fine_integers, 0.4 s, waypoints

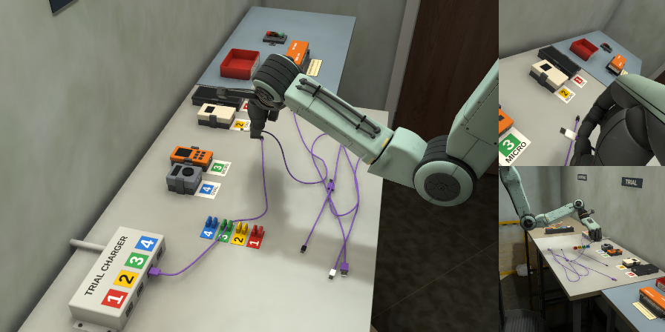R 606 -105 967, 14 -2 -99, 38 -92 7, 0, tips 22 47 128, 25 64 131, 8 54 76, -14 52 67. Base. Camera 180 748 1620, 36 -70 -62, -89 -46 1
60567,-10496,96656,30288,6108,2040,0,2202,4700,12845,2496,6396,13051,802,5382,7560,-1418,5196,6713,0,0,0

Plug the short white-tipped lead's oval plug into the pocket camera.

60080,-4656,96368,28435,12772,2197,0,2295,5445,12458,2611,5687,12653,799,5332,7637,-1422,5204,6716,-8,0,-5
